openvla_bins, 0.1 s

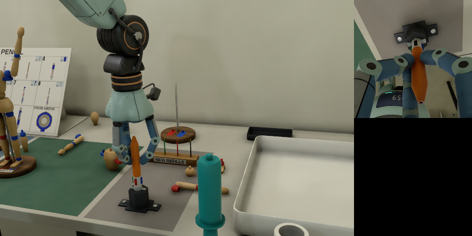R -90 82 772, 4 94 33, 47 27 -84, 7, tips 0 -6 145, 14 11 146, -9 -1 145. Base. Camera 1202, -4 -94 -33

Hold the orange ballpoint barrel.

128 128 128 126 86 113 3 128 128 128 129 127 129 129 130 128 128 128 128
